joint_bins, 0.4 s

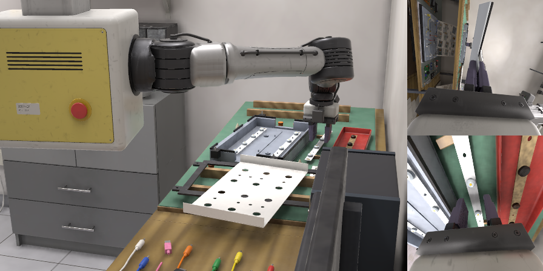R joints 87 70 -109 75 95 -69 21, 503 -580 50, 0 0 -100, -27 -96 0, 34. L joints 30 44 -30 75 143 -65 -3, 573 290 97, 27 -96 2, 0 2 100, 2. Torso joints 336. Base. Camera -1137 -469 586, 94 14 -31, 14 -99 -2

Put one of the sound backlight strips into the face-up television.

122 125 128 124 129 134 127 18 128 128 128 128 128 128 128 0 128 128 128 128
